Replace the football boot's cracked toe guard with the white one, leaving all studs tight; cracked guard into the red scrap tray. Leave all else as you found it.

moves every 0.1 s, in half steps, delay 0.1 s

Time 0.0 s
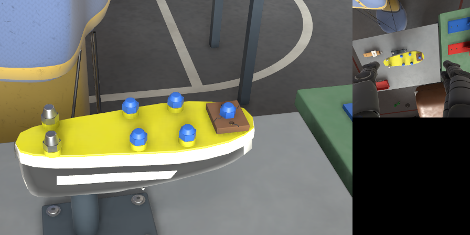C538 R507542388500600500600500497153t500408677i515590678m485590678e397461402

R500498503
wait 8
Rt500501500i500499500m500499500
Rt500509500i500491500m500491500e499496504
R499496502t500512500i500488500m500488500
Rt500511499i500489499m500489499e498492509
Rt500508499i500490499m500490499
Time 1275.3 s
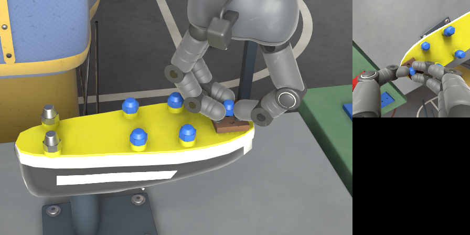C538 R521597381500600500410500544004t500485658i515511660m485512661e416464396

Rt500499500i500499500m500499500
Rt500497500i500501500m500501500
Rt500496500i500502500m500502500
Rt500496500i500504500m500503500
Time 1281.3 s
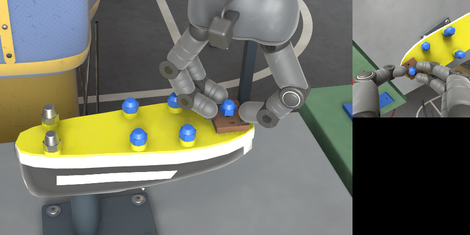C538 R521597381500600500410500544019t500479659i515520660m485520660e416464396

Rt500504500i500495500m500495500
Rt500503500i500495500m500495500
Rt500498500i500495500m500495500
Ri500495500m500495500
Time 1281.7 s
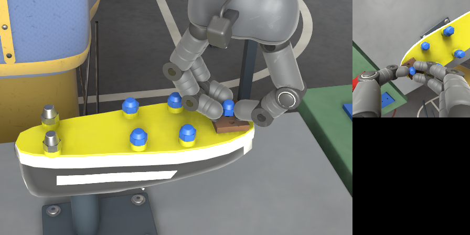C538 R521597381500600500411500545007t500484659i515513660m485514660e416464396

Ri500494500m500494500
Rt500501499i500499499m500499499
R502498501500498500500t500504498i500499498m500499498
R502500501500496500500t500505497i500498497m500497497
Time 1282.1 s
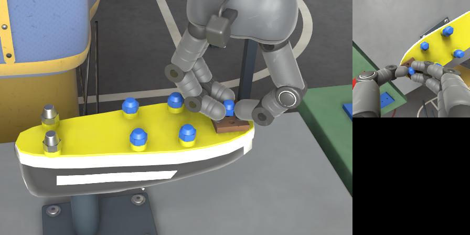C538 R520597381500600500410500544005t500483658i515510660m485511661e416464396

Rt500504498i500497498m500497498
Rt500500501i500499500m500499500e503496505
Rt500497501i500501501m500501501
Rt500496501i500502501m500502501
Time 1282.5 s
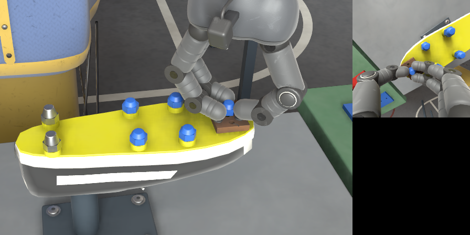C538 R520597381500600500410500543005t500484658i515510660m485511660e417463397

Rt500495500i500504500m500504500
Rt500495500i500505500m500505500
Rt500496500i500511500m500510500
Rt500499500i500508500m500507500
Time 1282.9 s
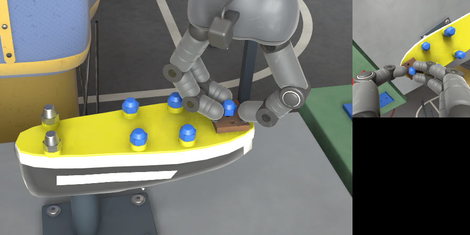C538 R521597381500600500410500543017t500477658i515516660m485517661e417463397

Ri500505500m500504500
hold
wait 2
R500496503500502500500t500506500i500495499m500495499
Rm500494499
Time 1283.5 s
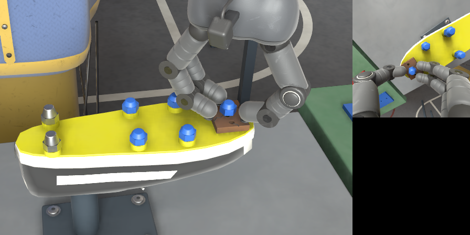C538 R521597381500600500410500544019t500479658i515520660m485520660e417463397

R502498501500502500500t500505500i500495500
Rt500503500i500495500m500495500
Rt500503500i500495500m500495500
Rt500503500i500495500
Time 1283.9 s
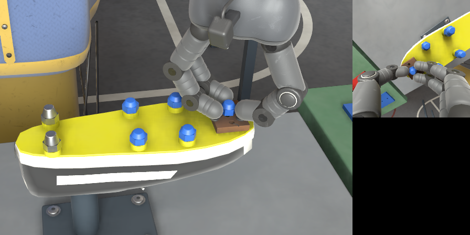C538 R521597381500600500410500544008t500484659i515514660m485515660e417463397

Rt500501500i500495500m500495500
R499498502t500498500i500501500m500495500
Rm500494500
R499498502500498500500t500502499i500498499m500499499
Rt500505498i500496499m500498498
R502500501500498500500i500495498m500498497
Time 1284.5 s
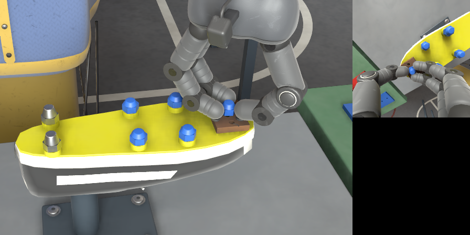C538 R520597381500600500410500544005t500484659i515512660m485511661e417463397

Rt500502498i500500499m500500498
R499498502t500496500i500505500m500505500
Rt500493500i500509500m500509500
Rt500493500i500509500m500509500
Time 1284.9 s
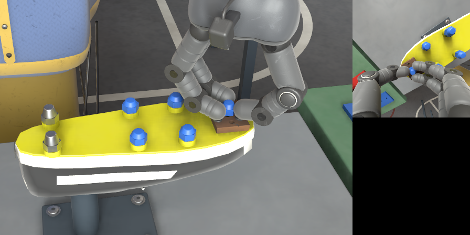C538 R521597381500600500410500543008t500483658i515513660m485514660e417463397

Rt500496500
Rm500502500
hold
hold
hold
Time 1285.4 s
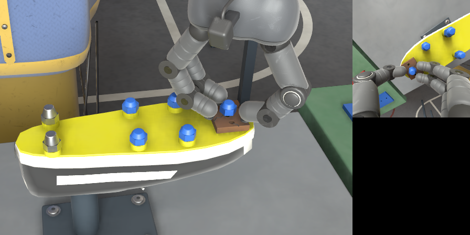C538 R521597381500600500410500543021t500478658i515521660m485521660e417463397

R500498503
R500498503498502499500t500505500i500496500m500496500
Rt500506500m500495500
R500498503500502500500i500496500m500495500
Rt500503500i500496500m500495500
Rt500503500i500496500m500495500
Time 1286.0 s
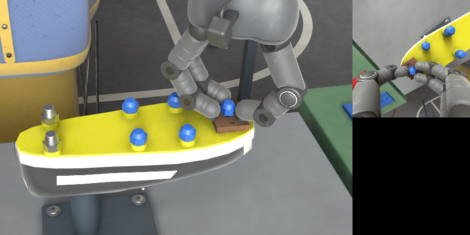C538 R521597381500600500410501544012t500483658i515518660m485517660e417463397

Ri500496500m500495500
Rt500500501i500496500m500495500
Rt500498500i500495500m500495500
Rt500500499i500501500m500499499
R499498502500498500500t500503498i500500499m500499498
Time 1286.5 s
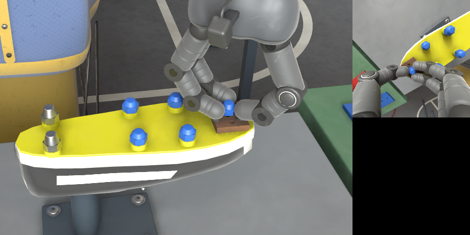C538 R521597381500600500410500544006t500484659i515512660m485511661e417463397

Rt500505498i500499499m500498498
R500498503499498502500t500504498i500498499
Rt500501500i500499500m500499500
R499498502500498500500t500498500i500501500m500501500
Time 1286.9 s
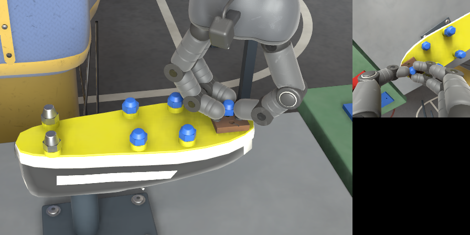C538 R521597381500600500410500543004t500485658i515513660m485511660e417463397

Rt500496500i500503500m500502500
R499498502t500495500i500504500m500504500
Rt500495500i500505500m500505500
Ri500505500m500510500
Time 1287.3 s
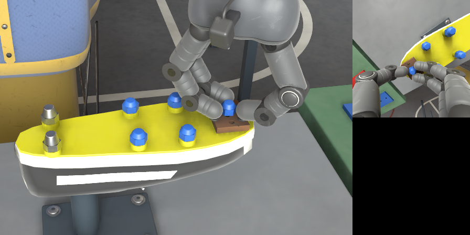C538 R521597381500600500409500542013t500480658i515517660m485515660e417463397

Rm500507500
Rm500504500
hold
hold
R500498503500502500500
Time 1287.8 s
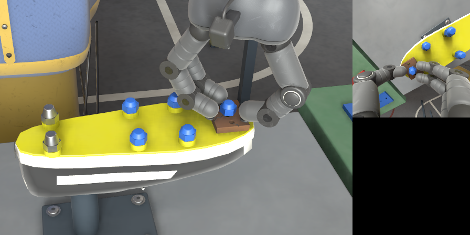C538 R521597381500600500409500542020t500478658i515520660m485521660e417463397

R499498502500506500500t500505500i500496500m500496500
Rt500506500m500495500
Ri500495500m500495500
Rt500503500i500495500m500495500
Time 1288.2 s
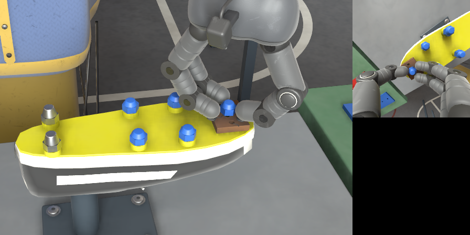C538 R520597381500600500411500545011t500483658i515516660m485517660e417463397

Rt500499500i500495500m500495500
Rt500498500i500495500m500495500
Ri500495500m500495500
Ri500500501m500495500
Rt500501500i500500499m500499499
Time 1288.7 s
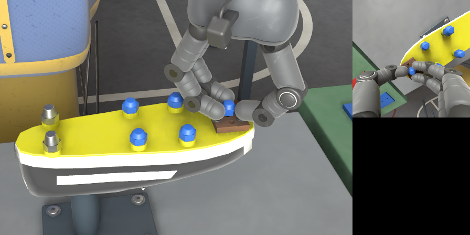C538 R520597381500600500411500545007t500482658i515511660m485511661e417463397

R502498501500498500500t500503499i500499499m500499498
R502498501500496500500t500504498i500497498m500497497
Rt500504498i500496498
R500496503500498500500t500501499i500500499m500499499
Rt500497500i500506500m500505500
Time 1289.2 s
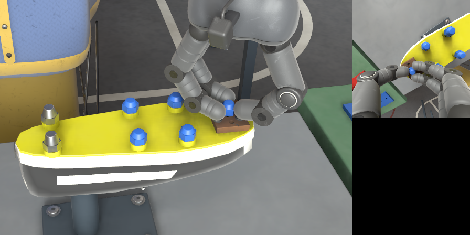C538 R521597381500600500410500543004t500484658i515510660m485511660e417463397

Rt500494501i500509500m500509500
Rt500494501i500509500m500509500
Ri500506501
Rm500502500
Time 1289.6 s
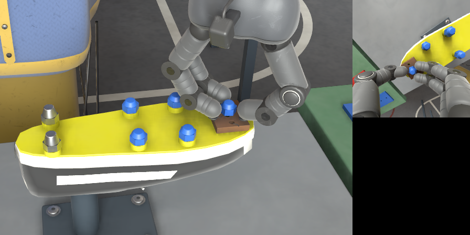C538 R521597381500600500410500543017t500479658i515518659m485518660e417463397

Ri500501500
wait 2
Rt500501500
hold
R500500500498502499500
R500500500498504499500t500504500i500496500m500496500
Rt500505500i500495500m500495500
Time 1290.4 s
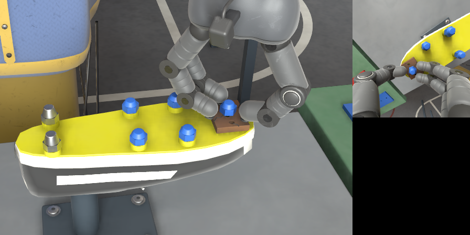C538 R521597381500600500410500543020t500478659i515521660m485521660e417463397

hold
Rt500503500i500495500m500495500
Rt500503500i500495500m500495500
Rt500503500i500495500m500495500
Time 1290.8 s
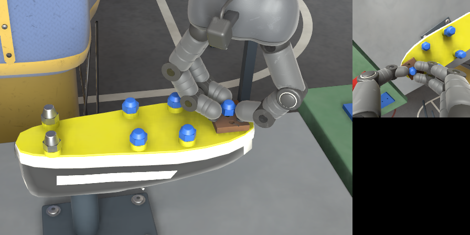C538 R521597380501600500410501544009t500483659i515515660m485515660e416463396

Rt500504500i500495500m500495500
Rt500499500i500499500m500495500
Ri500501500m500494500
R499498502500498500500t500502498i500499499m500498498
Rt500505498i500497499m500498498
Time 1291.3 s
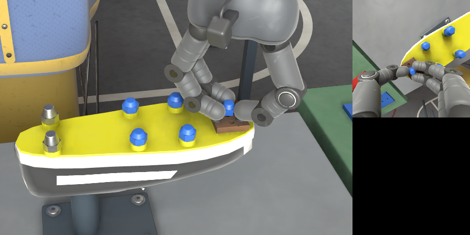C538 R521597381500600500410501544006t500484659i515512660m485511661e416463396

R502500501500498500500t500505497i500496498m500497497
Rt500502498i500500499m500500498
Rt500496500i500506500m500505499
Rt500493501i500509501m500508500
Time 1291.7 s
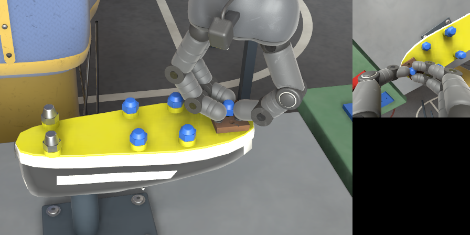C538 R521597381500600500410501543004t500485658i515511660m485512660e417463397

Rt500493501i500509501m500508501
Rm500506500
Rt500498500i500502500m500502500
hold
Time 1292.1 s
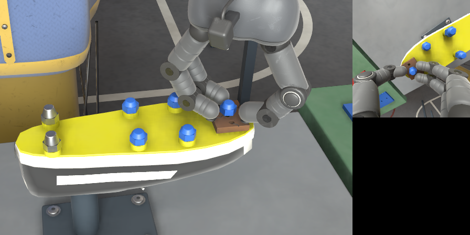C538 R521597380501600500410501543020t500478659i515521660m485521660e417463397

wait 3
R498496503500504500500t500505500i500496500m500496500
Rt500506500i500495500m500495500
Ri500495500m500495500
Rt500504500i500495500m500495500
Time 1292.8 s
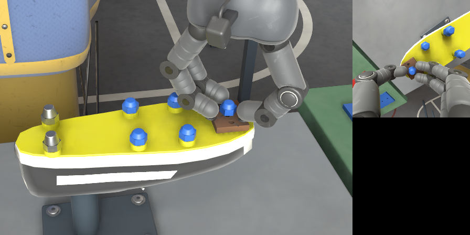C538 R520597381501600500411501545014t500481659i515518660m485518660e416463396

Rt500503500i500495500m500495500
Rt500498500i500495500m500495500
Ri500495500m500495500
Ri500495500m500495500
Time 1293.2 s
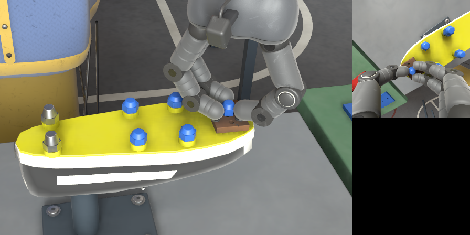C538 R521597381500600500410500545007t500484659i515512660m485513660e416463396

Rt500501499i500499499m500499499
R502498501499498502500t500504498i500499498m500499498
R502498501499496502500t500506498i500498498m500498498
R502498501t500504498
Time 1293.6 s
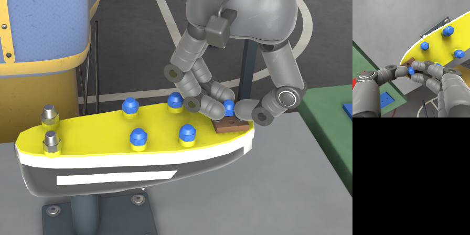C538 R520597381500600500410500544006t500483658i515510660m485511660e416463397

Rt500499500i500499500m500499500
Rt500497501i500501501m500500501
Rt500496500i500502500m500502500
Rt500495500i500504500m500503500
Rt500495500i500505500m500505500
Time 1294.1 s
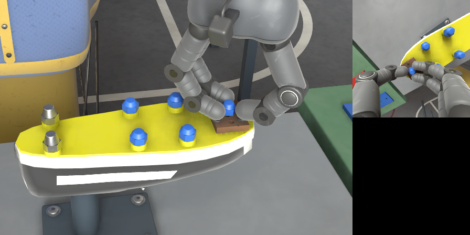C538 R520597381500600499410500543009t500481658i515512660m485512661e417463397

Rt500496500i500510500m500510500
Rt500499500i500507500m500510499
Rm500505499
Rm500501500
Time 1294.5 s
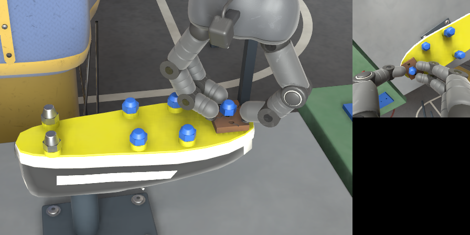C538 R521597381500600499410500543022t500477658i515520660m485522660e417463397

Rm500498500
hold
Rm500499500
R500498503500502500500t500504500i500495499m500496500
R500498503500504500500t500505500m500495500
Ri500495500
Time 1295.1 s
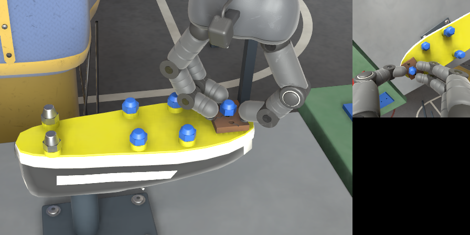C538 R521597381500600500410500544017t500479658i515519660m485519660e417463397

Rt500503500i500495500m500495500
Rt500503500i500495500m500495500
Rt500503500i500495500m500495500
Rt500504500i500495500m500495500
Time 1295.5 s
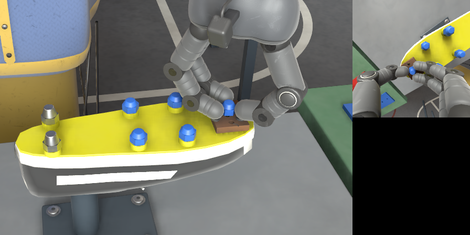C538 R521597381500600500410500545006t500484659i515512660m485512660e417463397

Rt500499500i500501500m500495500
Ri500501500m500495500
R499498502500498500500t500502499i500498499m500499499
R499498502500496500500t500504498i500496498m500499498
Ri500497499
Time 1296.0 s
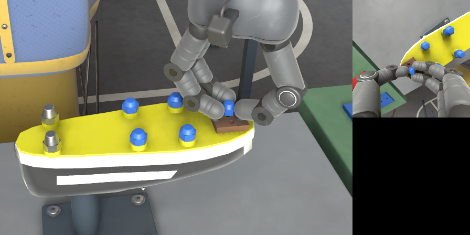C538 R520597381500600500410500543005t500484659i515511660m485511660e417463397

Rt500500499i500500499m500499500
Rt500498500i500502500m500500501
Rt500496501i500504501m500502501
Rt500496500i500505500m500503500
Rt500495500i500505500m500505500
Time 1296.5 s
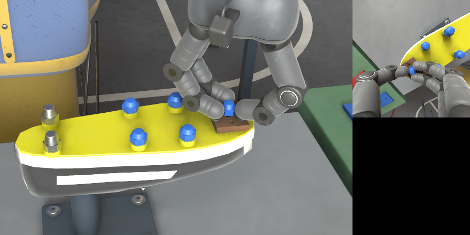C538 R520597381500600500410500543009t500482659i515513660m485512661e417463397

Rt500496500i500506500m500511500
Rt500498500m500509499
Rm500505499
hold
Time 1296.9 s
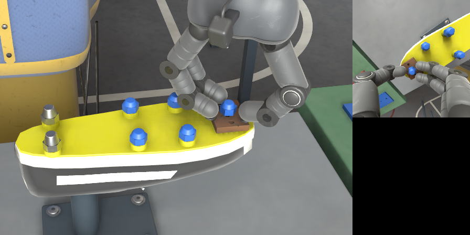C538 R520597381500600500410500543020t500478658i515520660m485521660e417463397

Rm500499500
hold
R502498501
R502500501500502500500t500505500i500495500m500496500
R500500503500504500500m500495500
Rt500505500i500495500m500495500
Rt500503500i500495500m500495500
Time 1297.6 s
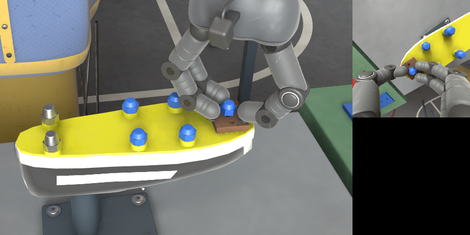C538 R521597381500600500410500544014t500481658i515517660m485518660e417463397

Rt500503500i500495500m500495500
Rt500503500i500495500m500495500
Rt500499500i500498500m500495500
Ri500500499m500495500
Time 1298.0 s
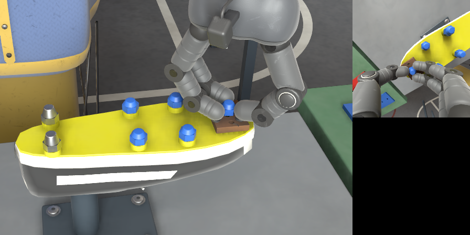C538 R521597381500600500410500545006t500484659i515512661m485513660e417463397

Rt500501499i500499499m500499499
R502498501500498500500t500503499i500497499m500499499
R502498501500496500500t500505498i500495498m500498498
Rt500503499i500497499
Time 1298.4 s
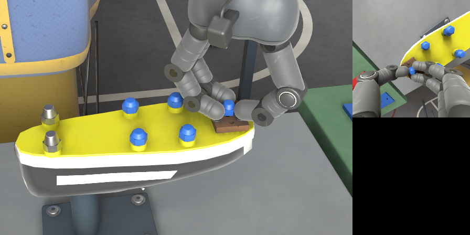C538 R521597381500600500410500544005t500484658i515512660m485511660e417463397

Rt500500499i500500499m500499500
Rt500498500i500502500m500501500
Rt500496500i500503500m500502500
Rt500495500i500504500m500504500
Rt500495500i500505500m500505500
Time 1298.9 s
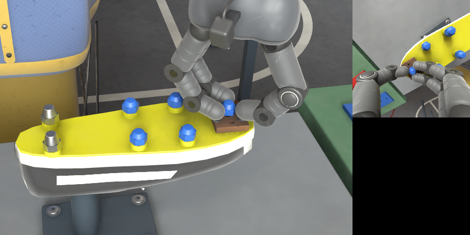C538 R521597381500600500410500543010t500481658i515514660m485513660e417463397

Ri500508500m500509500
Ri500506500m500507500
Ri500503500m500504500
hold
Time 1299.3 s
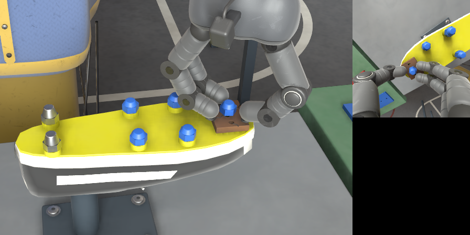C538 R521597381500600500410500543020t500478658i515521660m485521660e417463397

hold
R499498502m500499500
R499498502500504500500t500505501i500495500m500495500
Rm500494500
Rt500505500i500495500m500494500
Rt500504500i500495500m500494500
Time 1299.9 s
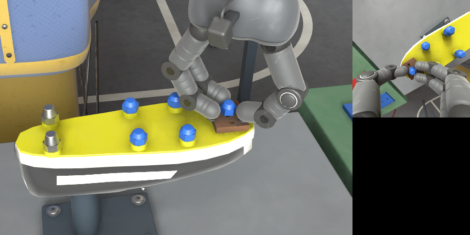C538 R521597380500600500411500545013t500482659i515517660m485517661e417464396

Ri500495500m500494500
Rt500503500i500495500m500494500
Rt500499499i500494499m500494499
R499498502t500500499i500499499m500498499
Rt500502498i500499499m500498498
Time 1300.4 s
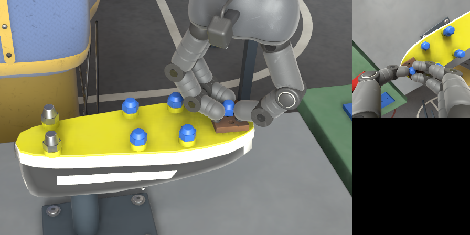C538 R521597381500600500410500545005t500484659i515511661m485511661e417463396

R502498501500498500500t500505497i500499498m500497497
R500498503500496500500t500506497i500497498m500496497
Rt500503498i500498499m500497498
R499496502t500501500i500499500m500499500
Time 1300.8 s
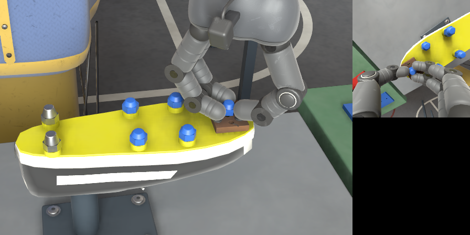C538 R521597381500600500410500543004t500485658i515511660m485511660e417463397

Rt500498501i500501501m500501501
Rt500497500i500502500m500503500
Rt500496500i500504500m500504500
Rt500495500i500505500m500505500
Ri500508500m500509500
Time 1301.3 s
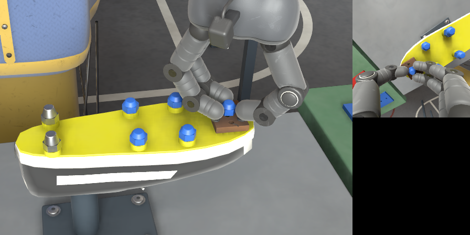C538 R520597381500600500410500543012t500480659i515515660m485515661e417463397

Rm500507500
Ri500504500m500504499
hold
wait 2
R500500503500504500500t500506500i500496500m500496500
